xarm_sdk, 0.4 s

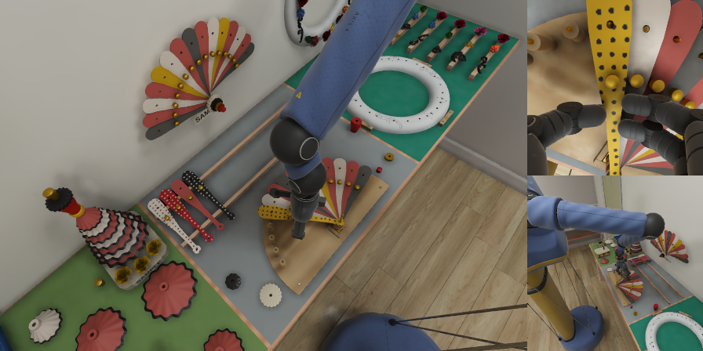R 562 -101 813, 5 -7 -100, 48 -87 8, 13, tips 0 -21 159, 15 16 160, -15 14 160. Base. Camera 377 166 1590, 40 -32 -86, -72 -69 -8
arm.set_servo_cartesian([562.3, -100.6, 813.1, 175.3, -0.7, 28.9])
arm.set_gripper_position(74)
arm.move_thumb(0.0, -21.0, 158.7)
arm.move_index(15.2, 15.6, 160.2)
arm.move_middle(-15.2, 14.0, 160.4)
base.move(0.0, 0.0, 0.0)

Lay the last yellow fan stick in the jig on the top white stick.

arm.set_servo_cartesian([562.3, -100.4, 810.5, 175.4, -0.8, 28.9])
arm.set_gripper_position(0)
arm.move_thumb(0.0, -18.1, 157.5)
arm.move_index(15.2, 12.6, 159.0)
arm.move_middle(-15.2, 12.9, 159.3)
